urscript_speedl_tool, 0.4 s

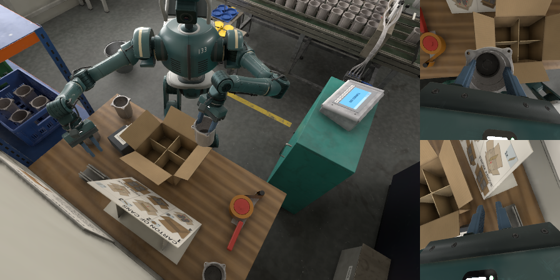R -423 831 444, 36 87 -34, -68 0 -73, 24. L 13 754 529, -25 94 -23, -66 0 75, 57. Base. Camera 1099, 4 85 52, 100 -4 0

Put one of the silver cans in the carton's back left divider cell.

speedl(in_tool([0.000, 0.000, 0.000, 0.00, 0.00, 0.00]), a=5) # right
rq_move(199) # right
speedl(in_tool([0.091, 0.188, 0.117, 0.00, 0.00, 0.01]), a=5) # left
rq_move(100) # left
set_base([0.000, 0.000, 0.000])
